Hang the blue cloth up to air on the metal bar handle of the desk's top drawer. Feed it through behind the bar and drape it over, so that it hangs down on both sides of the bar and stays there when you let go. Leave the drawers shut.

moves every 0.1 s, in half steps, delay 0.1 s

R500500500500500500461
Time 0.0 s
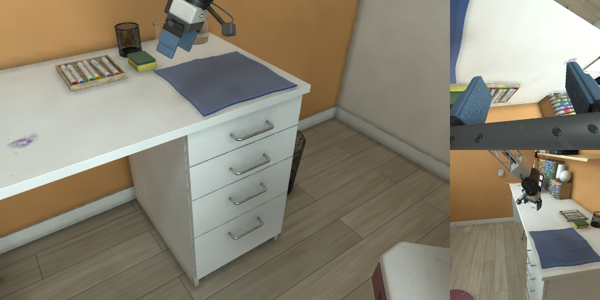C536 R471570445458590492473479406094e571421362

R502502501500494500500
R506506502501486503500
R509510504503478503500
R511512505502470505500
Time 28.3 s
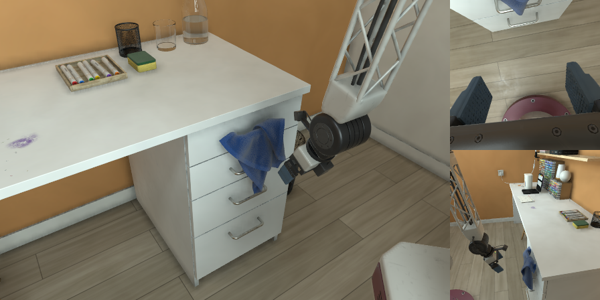C536 R548640424476588540583498555094e579443372

hold
hold
hold
hold
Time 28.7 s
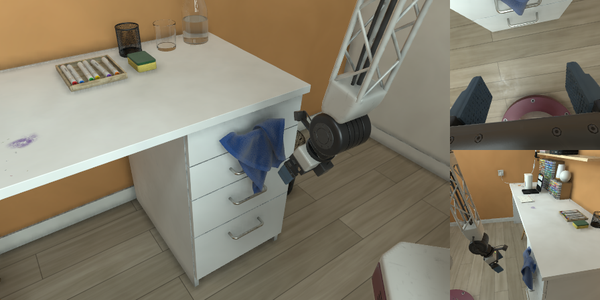C536 R548640424476588540583498555094e579444372

done
